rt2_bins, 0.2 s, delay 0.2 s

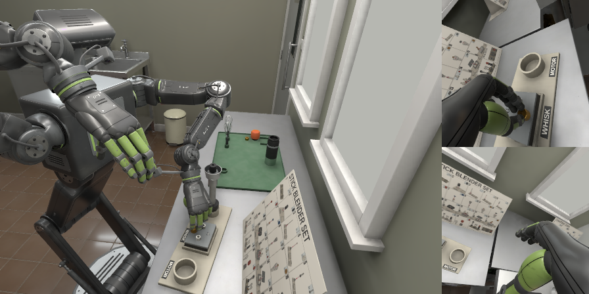R 393 -245 443, 0 0 -100, 100 0 0, 96, tips 15 -12 123, 21 106 124, 4 106 125, -13 107 122, -28 104 102. L 415 -28 77, 0 0 -100, -72 69 0, 6, tips 14 -37 125, 24 -56 125, 7 -60 128, -10 -40 66, -21 -39 59. Base. Camera 709 -551 721, -32 80 -51, 92 39 3

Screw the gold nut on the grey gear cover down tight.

0 128 128 128 128 128 128 0 128 128 128 128 128 128 128 128 128 128 128 128 128 128 128 128 128 128 128 127 129 246 128 127 128 128 128 128 128 129 128 128 128 128 128 128 128 128 128 128
